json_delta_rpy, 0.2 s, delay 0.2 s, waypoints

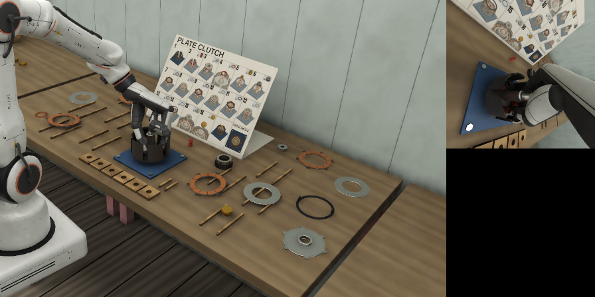R 484 6 61, -24 -36 -90, 91 -41 -8, 7, tips 21 46 176, 23 83 177, 9 64 89, -14 61 79, -32 59 72. Base. Camera -289 -957 802, 64 57 -51, 70 -71 7

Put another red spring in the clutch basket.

{"arm": {"position": {"x": 1.5, "y": -0.8, "z": 2.6}, "rotation": {"roll": 0.1, "pitch": 0.1, "yaw": -0.7}, "grip": 0.07, "thumb": {"thumb_x": -0.2, "thumb_y": 1.1, "thumb_z": 0.0}, "index": {"index_x": -1.9, "index_y": 7.7, "index_z": 2.0}, "middle": {"middle_x": -0.1, "middle_y": -0.5, "middle_z": 0.0}, "ring": {"ring_x": 1.0, "ring_y": 0.0, "ring_z": 0.0}, "little": {"little_x": -1.0, "little_y": 0.0, "little_z": 0.0}}, "base": {"forward": 0.8, "left": -0.8, "turn_left": 0.0}}
